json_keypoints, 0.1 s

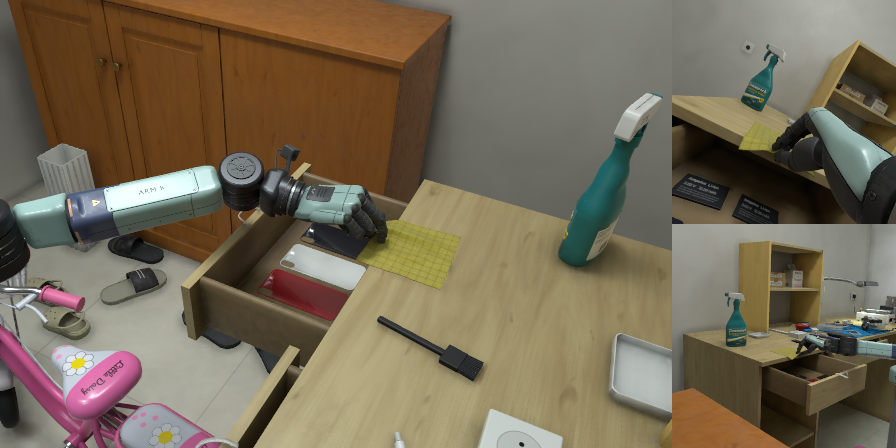R 681 -288 142, 23 -68 -70, 0 -72 70, 0, tips 14 38 125, 25 48 125, 6 49 127, -10 40 60, -21 40 54. Camera -26 -498 720, 73 30 -61, 42 -91 6
{"arm": {"points": [653.9, -206.2, 226.4, 681.3, -280.3, 135.5, 681.2, -294.7, 149.4], "thumb": [14.3, 38.0, 125.5], "index": [24.6, 47.7, 124.9], "middle": [6.4, 49.3, 126.6], "ring": [-9.8, 39.9, 60.0], "little": [-21.3, 39.7, 54.2]}}

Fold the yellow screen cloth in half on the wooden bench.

{"arm": {"points": [654.6, -230.7, 255.2, 681.6, -289.9, 153.9, 681.6, -306.3, 165.4], "thumb": [15.4, 49.0, 122.5], "index": [22.6, 43.5, 123.5], "middle": [5.8, 42.4, 123.1], "ring": [-9.8, 40.4, 58.8], "little": [-20.9, 40.5, 53.2]}}
